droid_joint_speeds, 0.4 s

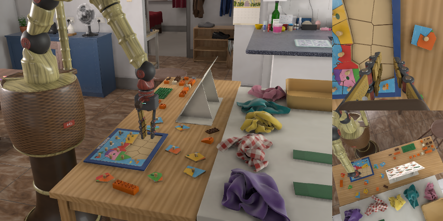R joints -13 28 39 83 0 31 -98, 590 132 91, -1 0 -100, 93 36 -1, 25. Torso joints 307. Base. Camera 1470 -808 725, -59 71 -38, 78 63 -3

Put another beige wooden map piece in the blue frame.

[0.14, 0.66, -0.39, -0.79, 0.01, 0.52, 0.09, 0.81, 0.000, 0.000, 0.000, 0.000]
